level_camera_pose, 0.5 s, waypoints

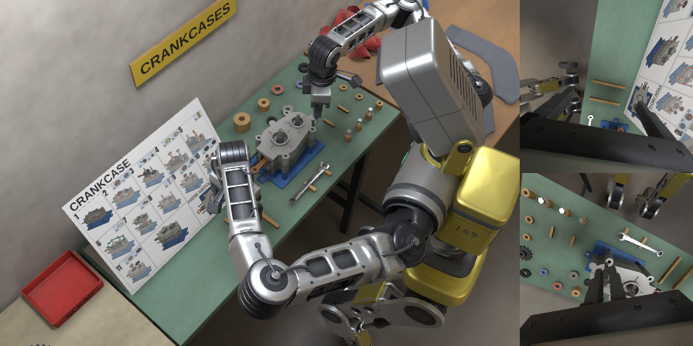R 147 1096 938, 0 100 0, -5 0 -100, 12. L -58 1090 635, 0 100 0, -75 0 66, 110. Base. Camera 1282, 0 83 56, 100 0 0
R537774485500600500495500400012 L486772409500600500425500566110 B500500500

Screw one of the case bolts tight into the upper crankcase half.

R535778483500600500504500400006
